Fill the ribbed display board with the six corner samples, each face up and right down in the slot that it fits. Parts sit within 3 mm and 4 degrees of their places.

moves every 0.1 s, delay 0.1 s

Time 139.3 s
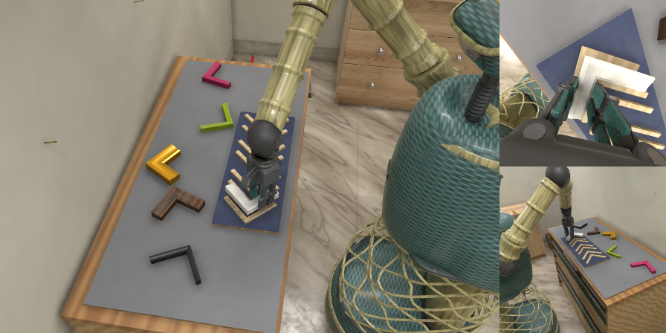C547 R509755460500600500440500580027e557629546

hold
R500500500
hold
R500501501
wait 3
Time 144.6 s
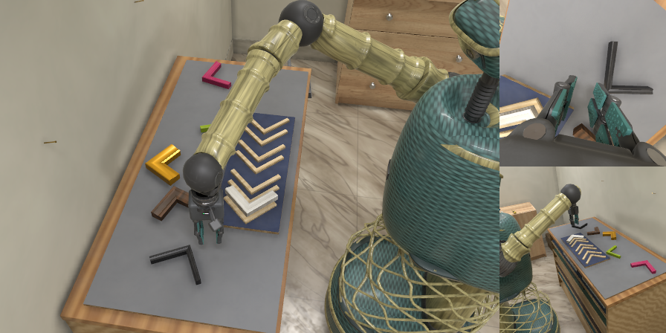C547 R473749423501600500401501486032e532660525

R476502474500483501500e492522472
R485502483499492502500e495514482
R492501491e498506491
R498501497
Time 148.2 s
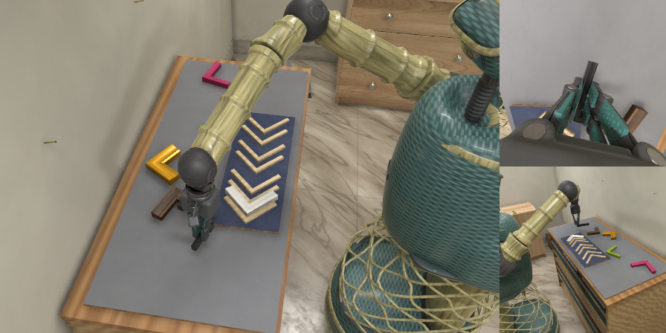C547 R471748429499600500411499545013e535655523

R512500525500534499500e516476510
R512500525500534499500e516476509
R512499525500535499500e518476507
R512499525500535500500e519476505
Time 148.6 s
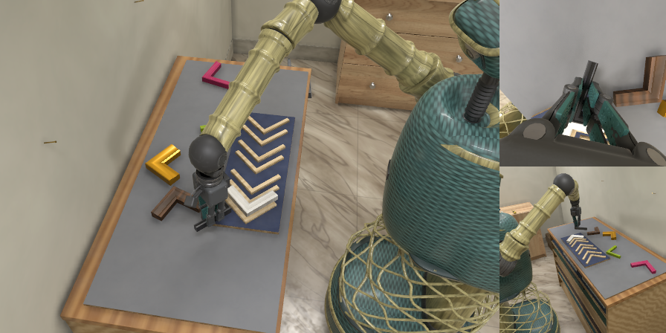C547 R477748440500600500445500584013e542644528

R512499525500534500500e519477503
R512499524500534499500e520477501
R512500525500534499500e520478500
R512500525500534500500e521479499
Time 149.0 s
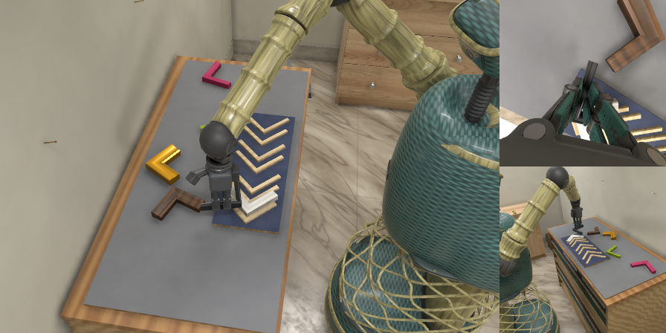C547 R482748451500600499494501600013e550634530

R512499525500534500500e521479497
R512499525500534499500e522480495
R512499524500534499500e521480493
R512500525500534499500e522481492
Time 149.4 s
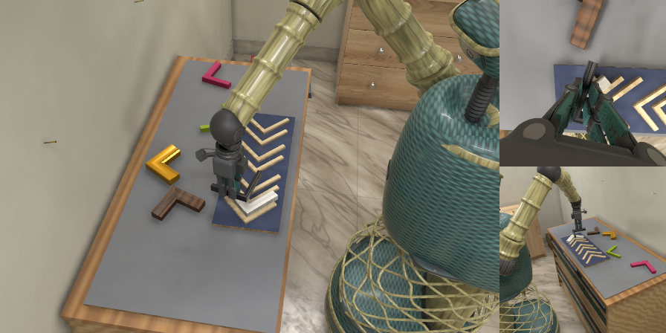C547 R487748462500600499544501590013e560625530

R512501526500533500500e521483492
R513507528501525500500e516488498
R513513528501516500500
R509516519500508499500
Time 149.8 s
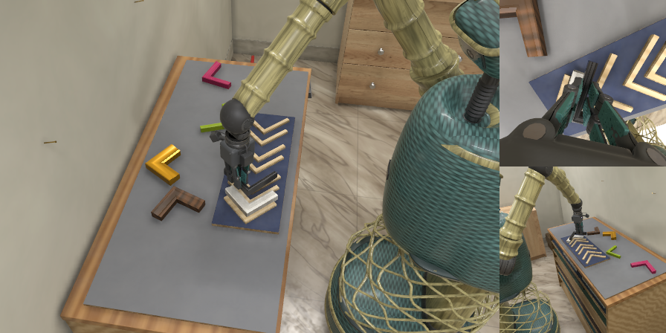C547 R492749472499600500576500565013e568617527

R504514507
R500510501
hold
R500500500
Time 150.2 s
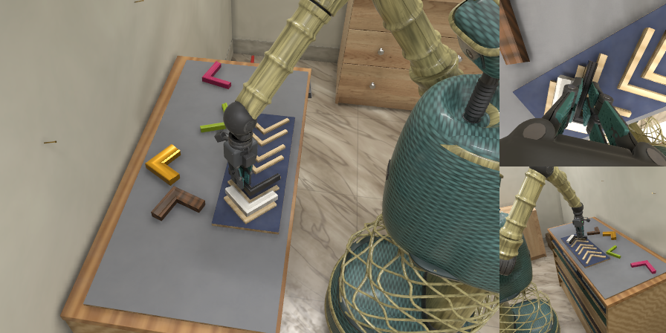C547 R494755477501600500580500560013e568618528

R500500500
hold
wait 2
R500501500
R501503500
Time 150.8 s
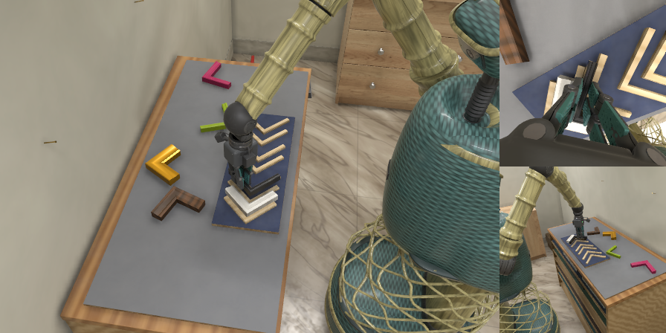C547 R494756477500600500580500560013e568618528

R501505501501500500500
R500506501
R500506500
R500505500
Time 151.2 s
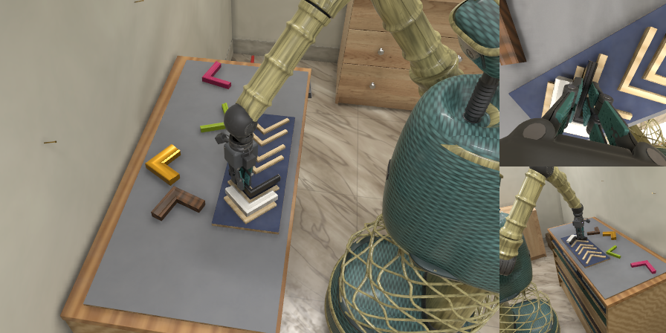C547 R494757477500600501580499560013e567618526

R501505501
R501506500
R500506500
R500504500
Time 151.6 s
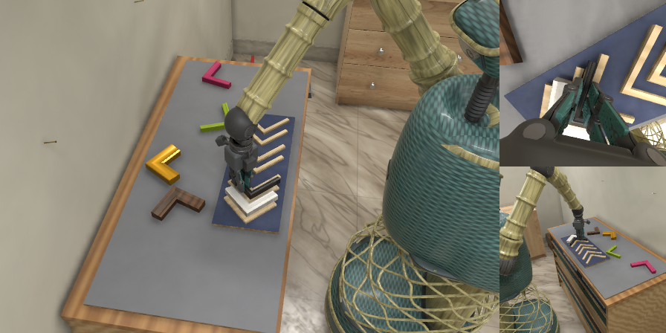C547 R494760478500600501580499560013e566619526

hold
hold
R500500500
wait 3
R500500500500500500510
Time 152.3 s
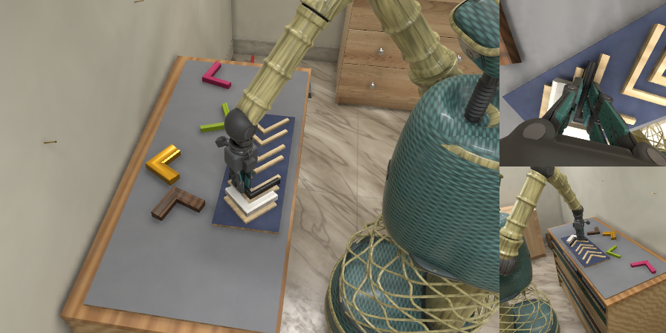C547 R494761477500600501580499560013e566620525

R500500500500500500504
hold
hold
hold
R500498500
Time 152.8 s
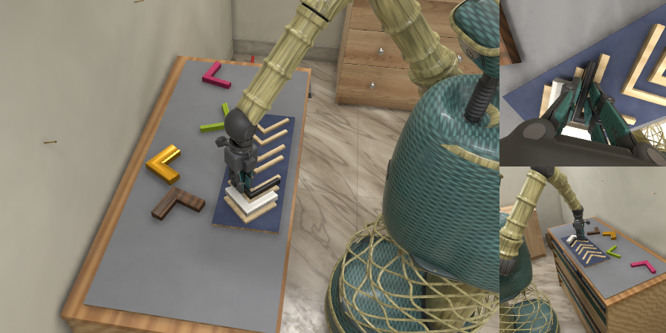C547 R494761478500600501580499560017e566620525

R500495500
R500489500
R500484500
R494478502
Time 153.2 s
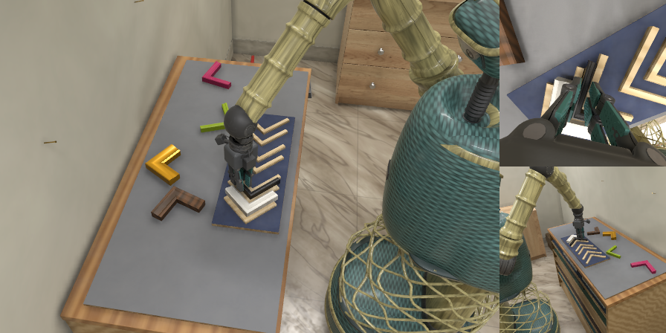C547 R494757478500600501580499560017e567619526

R484474503500498500500
R466481507500496500500e488509514
R450493512500494500500e473522516
R440501514500492500500e466529513
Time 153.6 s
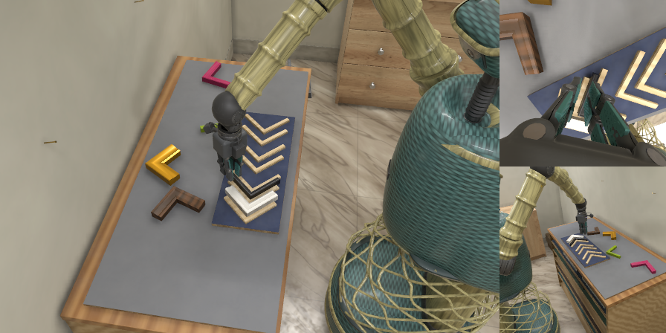C547 R484749480500600501578499563017e567618530

R439502514500492500500e465532510
R440502514500493501500e466534508
R440503514500493501500e467536506
R444502513500493501500
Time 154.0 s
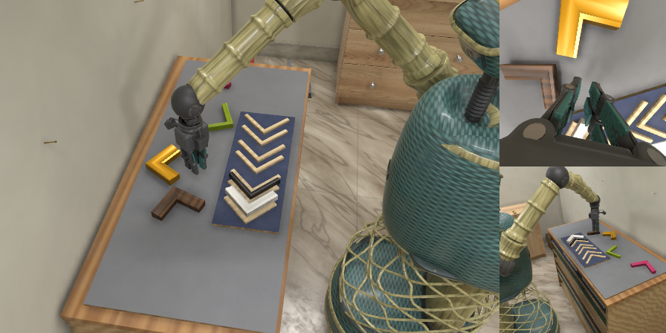C547 R458749486501600500570499571017e552632535

R451502511500494501500
R464501508500496501500
R476501505
R488501502
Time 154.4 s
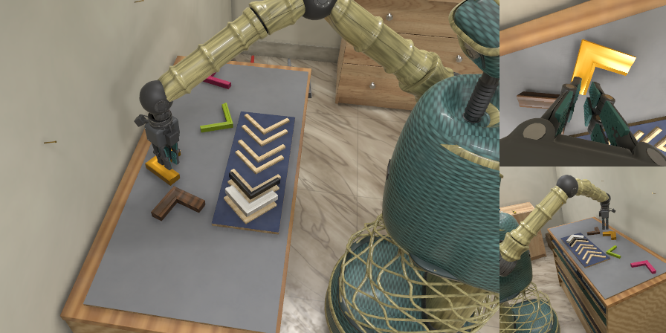C547 R440750490501600500565499576017e541646535

R496501500
hold
R500501500
hold
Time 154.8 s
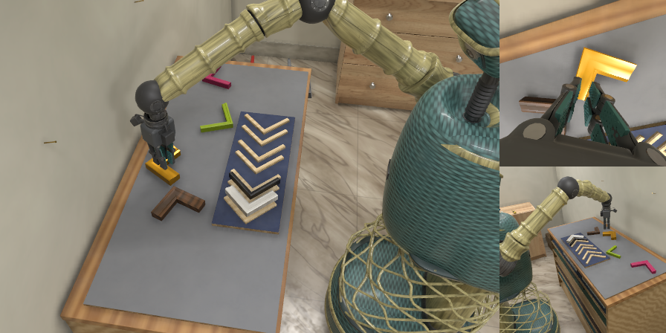C547 R437750491500600500564500577017e539648535

hold
hold
R501504500500500500540
R500510500500500500540
R500516500500500500540
